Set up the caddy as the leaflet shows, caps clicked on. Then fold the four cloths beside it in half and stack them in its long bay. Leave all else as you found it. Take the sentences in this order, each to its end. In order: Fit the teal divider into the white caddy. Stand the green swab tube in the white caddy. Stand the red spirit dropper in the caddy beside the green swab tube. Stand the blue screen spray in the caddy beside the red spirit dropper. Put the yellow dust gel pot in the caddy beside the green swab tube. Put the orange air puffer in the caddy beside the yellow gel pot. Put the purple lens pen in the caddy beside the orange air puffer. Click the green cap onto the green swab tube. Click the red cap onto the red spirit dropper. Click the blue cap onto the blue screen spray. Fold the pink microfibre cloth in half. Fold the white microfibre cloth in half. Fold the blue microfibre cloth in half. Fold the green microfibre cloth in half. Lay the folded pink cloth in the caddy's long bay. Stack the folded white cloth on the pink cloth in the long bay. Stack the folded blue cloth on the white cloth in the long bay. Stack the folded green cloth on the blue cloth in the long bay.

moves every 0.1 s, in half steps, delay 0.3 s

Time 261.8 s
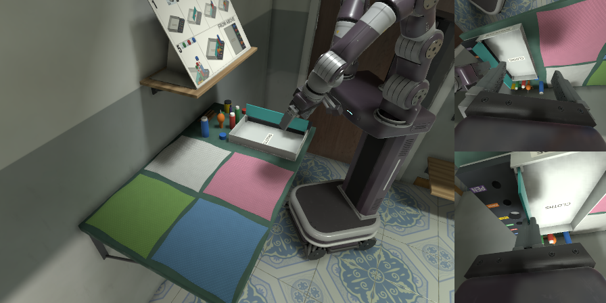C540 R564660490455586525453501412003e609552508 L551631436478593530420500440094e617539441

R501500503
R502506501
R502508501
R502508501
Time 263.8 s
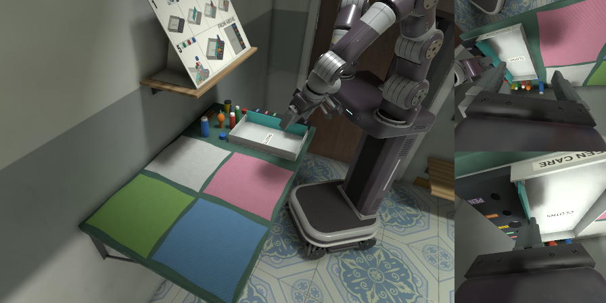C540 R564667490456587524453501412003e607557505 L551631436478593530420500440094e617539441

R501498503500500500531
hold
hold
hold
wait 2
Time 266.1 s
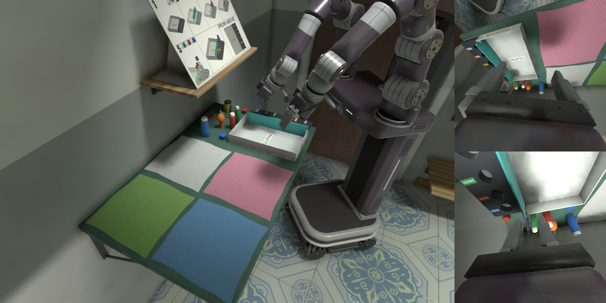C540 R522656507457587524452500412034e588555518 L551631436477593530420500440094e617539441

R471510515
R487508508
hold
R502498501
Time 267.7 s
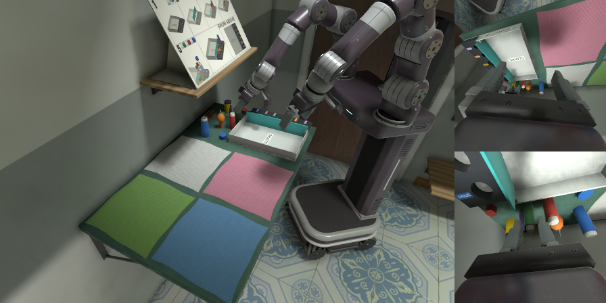C540 R508666514456587523453500412034e576564520 L551631436477593530420500440094e617539441

R499506504
hold
hold
hold
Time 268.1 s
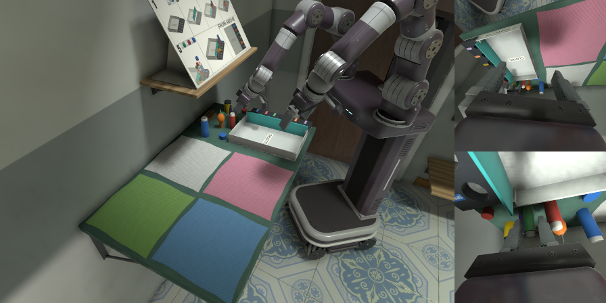C540 R506669515456587524453501412034e574567520 L551631436477593530420500440094e617539441

R502498501500500500496
hold
R502498501500500500496
hold
R502498501499500502496
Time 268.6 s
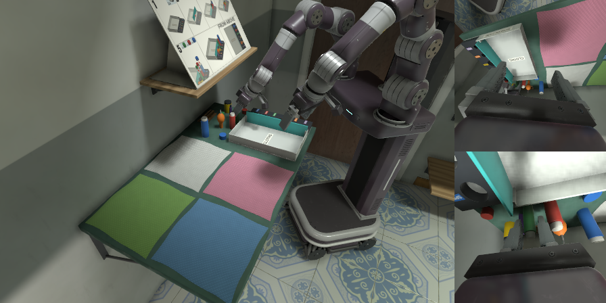C540 R506669515456587524453501412030e574567520 L551631436478593530420500440094e617539441

hold
R502498501500500500496
hold
hold
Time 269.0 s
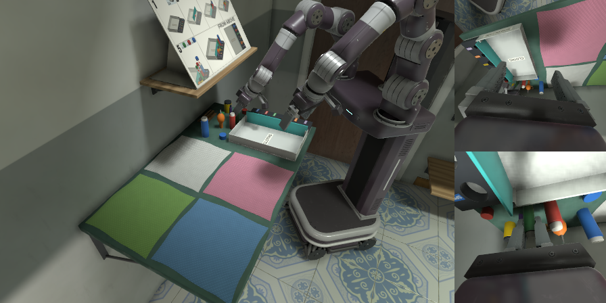C540 R506669515456586524453500412022e574567520 L551631436478593530420500440094e617539441

hold
R502488505500500500506
R503476510
R509470518
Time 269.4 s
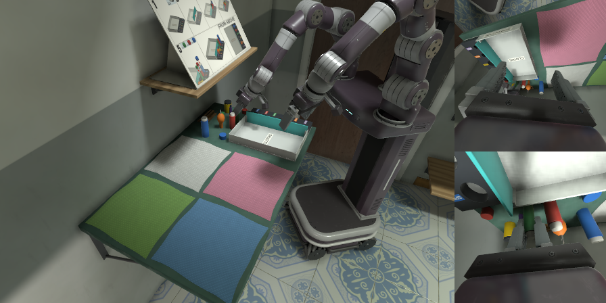C540 R506669515456586524453500412021e574567520 L551631436478593530420500440094e617539441

R514474526
R522474539
R531476551
R537480547
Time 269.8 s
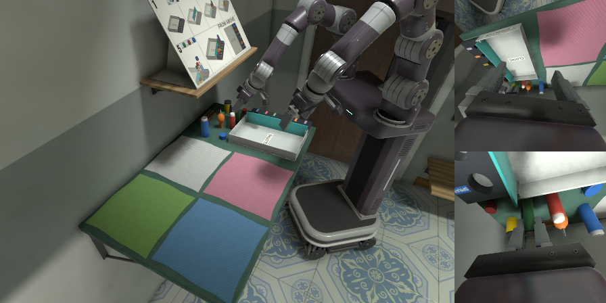C540 R507664517456586524453500412021e576564522 L551631436478593530420500440094e617539441

R541486535
R544490513
R549492494
R553496480
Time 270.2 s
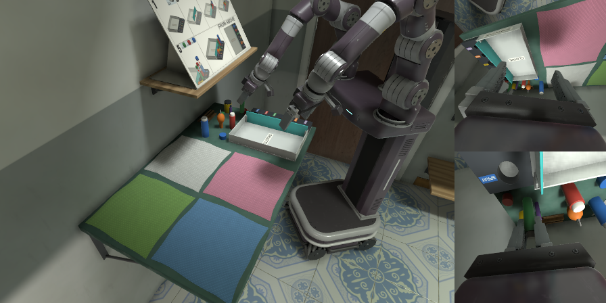C540 R515660527456587523453500412021e583557529 L551631436478593530420500440094e617539441

R558498474
R559498470e529488485
R557500469e529490485
R557504469498500499500e529492485
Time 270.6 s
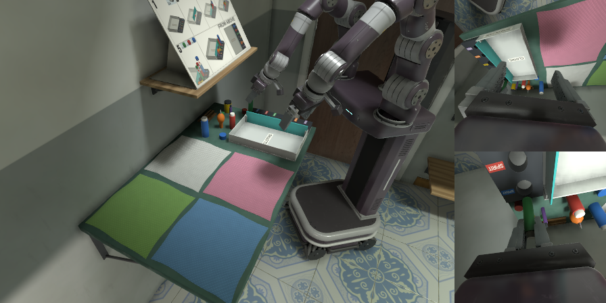C540 R524659525456586524453500412021e588554528 L551631436478593530420500440094e617539441

R557508471e524494485
R552506473
R546506476
R538506481
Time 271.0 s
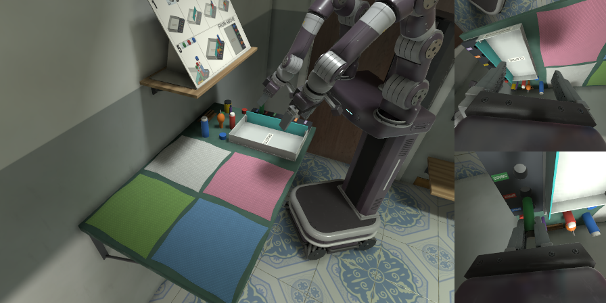C540 R536659518455586524453500412021e595552525 L551631436478593530420500440094e617539441

R529504485
R517502493
R507500498
hold
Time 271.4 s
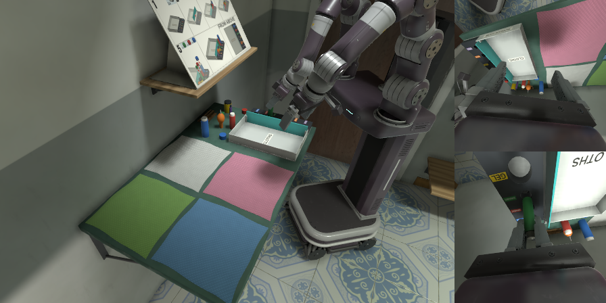C540 R545661514456586524453500412021e600552522 L551631436478593530420500440094e617538441

hold
R503500503
R504502501
R504504501
R504506501
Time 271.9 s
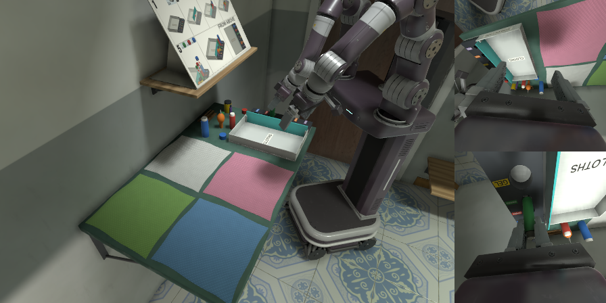C540 R546661513456587524453500412021e600552522 L551631436478593530420500440094e617538441

R501508503
R502508501
R502508501
R502508501
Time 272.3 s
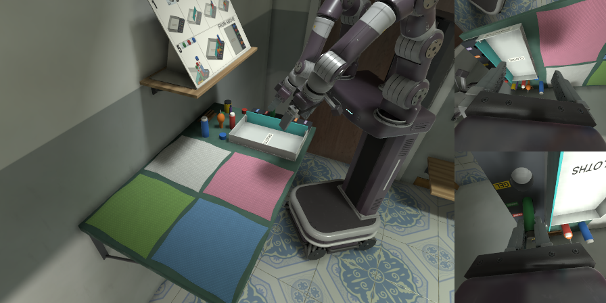C540 R547662513456587524453500412021e600552522 L551631436478593530420500440094e617538441

R502510501
R502510501
R502508501
R502506501
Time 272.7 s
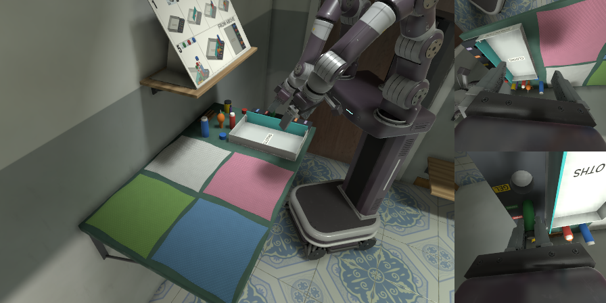C540 R547665513456587524453500412021e599554521 L551631436478593530420500440094e617538441

R501508503
R501508503
R502498501
hold
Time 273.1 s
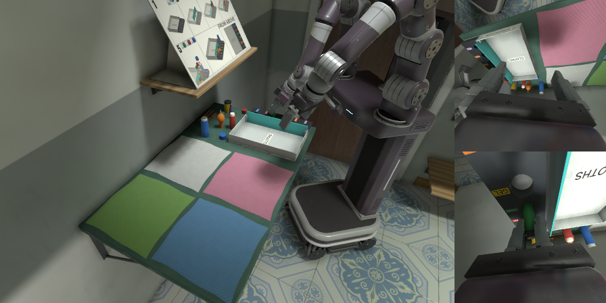C540 R547667513456587524453500412021e598556520 L551631436477593530420500440094e617538441

hold
hold
hold
hold
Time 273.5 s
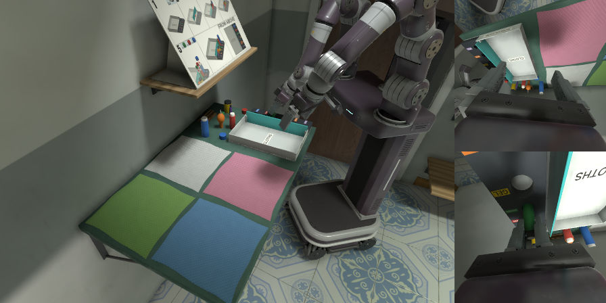C540 R547667513456587524453500412021e598556520 L551631436478593530420500440094e617538441

hold
hold
R501498503500500500519
hold
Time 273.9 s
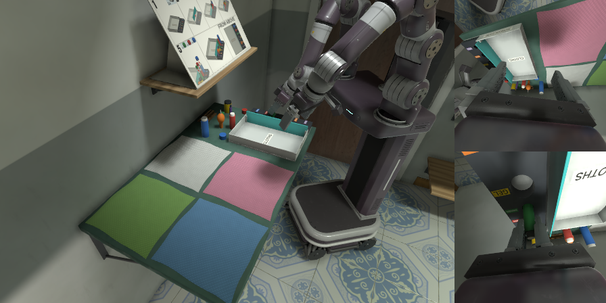C540 R547667513456587524453500412021e598556520 L551631436478593530420500440094e617538441

hold
hold
hold
hold
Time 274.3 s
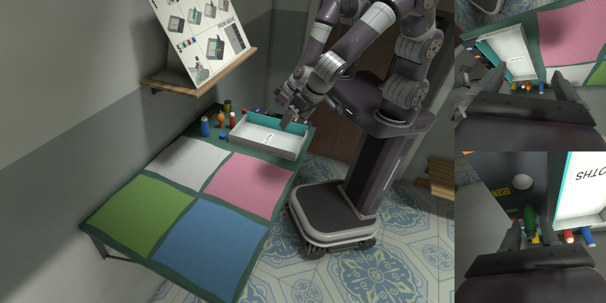C540 R547667513456587524453500412040e598556520 L551631436477593530420500440094e617538441

hold
hold
hold
R504484501
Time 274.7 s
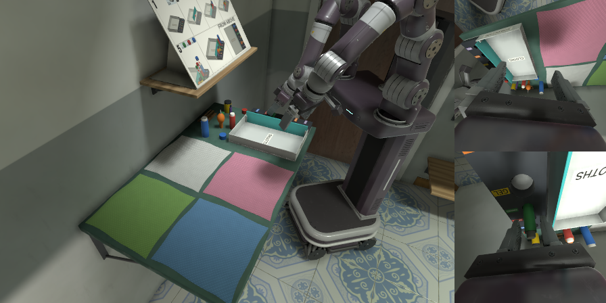C540 R547667513456587524453500412040e598556520 L551631436478593530420500440094e617538441

R502468501
R498458499
R490456499
R471462492
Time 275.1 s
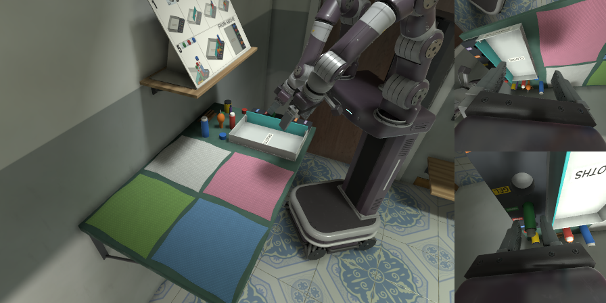C540 R547665513456587524453500412040e599555521 L551631436478593530420500440094e617538441

R450476487
R434490481
R427496479
R425500478499500502500
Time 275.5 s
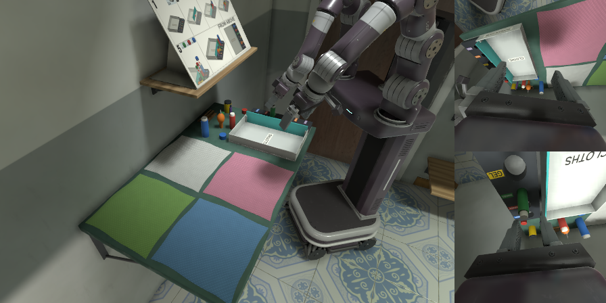C540 R540656511456587524453500412040e599550522 L551631436477593530420500440094e617538441

R425500478
R423502478
R422506479
R434512483
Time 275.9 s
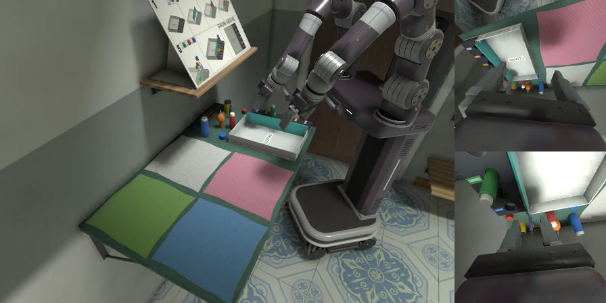C540 R526656507456587524453500412040e591553519 L551631436477593530420500440094e617538441

R444518489
R458518494
R470516496
R484510499
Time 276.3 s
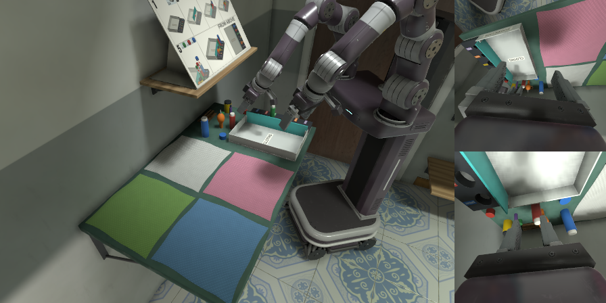C540 R511659503456587524453500412040e582561516 L551631436477593530420500440094e617538441

hold
hold
hold
R499502502
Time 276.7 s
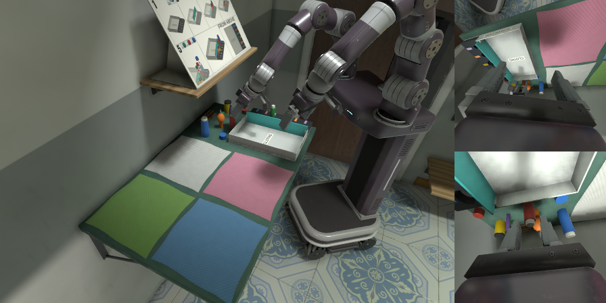C540 R505662502456587524453500412040e577566514 L551631436477593530420500440094e617538441

R497508503
R492514506
R491518507
R489520509
R489520509
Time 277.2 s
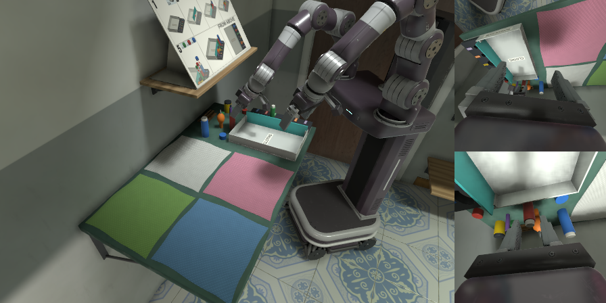C540 R505663502456586524453500412040e576567514 L551631436477593530420500440094e617538441

R489520507
R491520507
R493516508
R496510505
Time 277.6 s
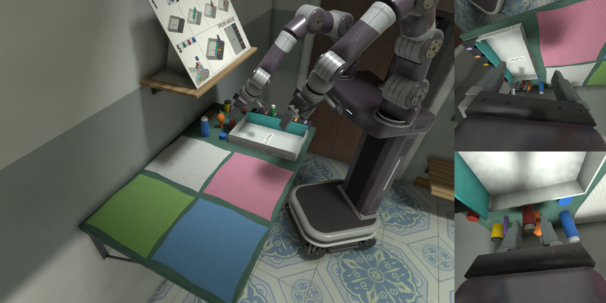C540 R502667503456587524453500412040e573570514 L551631436477593530420500440094e617538441

R499506502
hold
hold
hold
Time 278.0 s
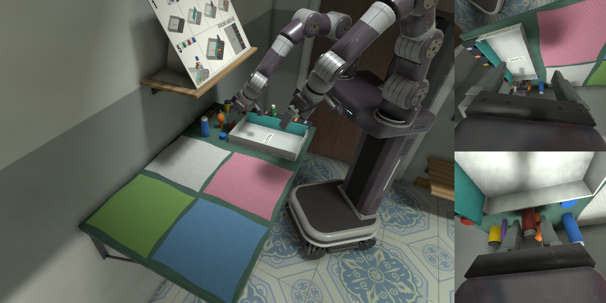C540 R500671505456587524453500412040e571574514 L551631436477593530420500440094e617538441

R501496503500500500496
hold
R502498501
hold
hold
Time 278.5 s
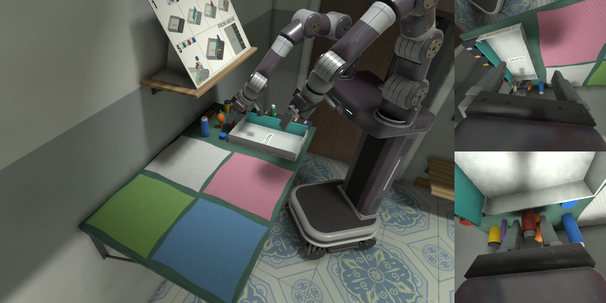C540 R500671505456587524453500412040e571574514 L551631436478593530420500440094e617538441

hold
R501498503500500500496
hold
R502498501500500500496
R502498501
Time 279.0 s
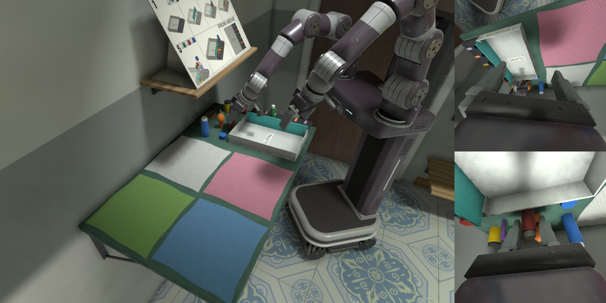C540 R500671505456587524453500412032e571574514 L551631436478593530420500440094e617538441

R502498501500500500496
hold
R502498501500500500496
hold
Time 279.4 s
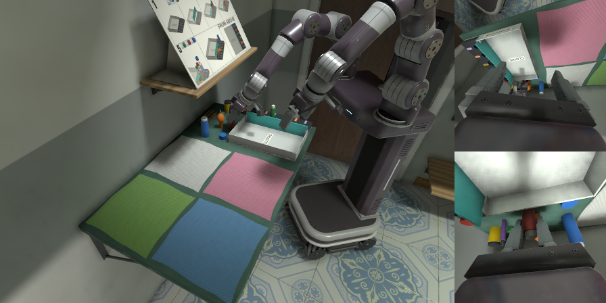C540 R500671505456587524453500412028e571574514 L551631436478593530420500440094e617538441

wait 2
R504488508
R508478513
R514474522
R517474531
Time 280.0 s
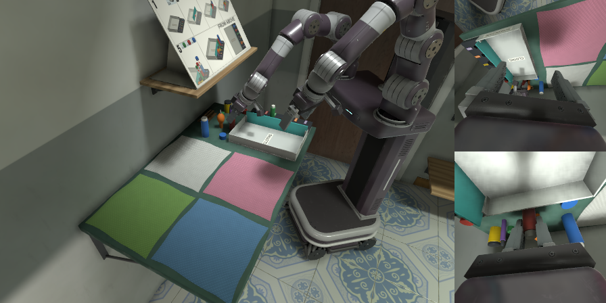C540 R500671505456587524453500412026e571573515 L551631436478593530420500440094e617538441

R525476545
R533480558
R534482561
R534484561
